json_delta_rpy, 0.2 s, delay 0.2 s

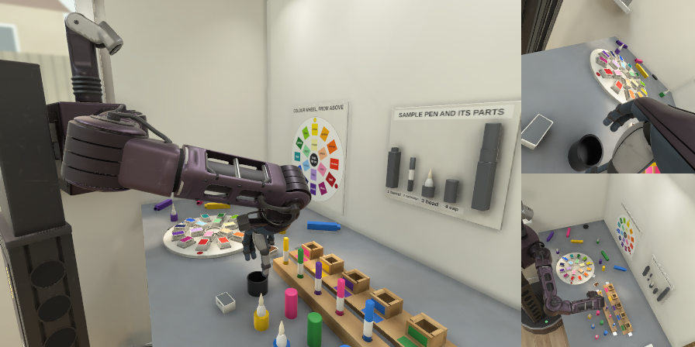R 172 -482 66, 0 0 -100, 40 92 0, 57, tips 12 4 104, 20 74 106, 5 74 105, -8 34 55, -17 32 50. Base. Camera -195 -814 349, 74 65 -19, 66 -75 -1

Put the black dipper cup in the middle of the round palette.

{"arm": {"position": {"x": 1.3, "y": 0.2, "z": -12.6}, "rotation": {"roll": -0.2, "pitch": 0.3, "yaw": 0.6}}}
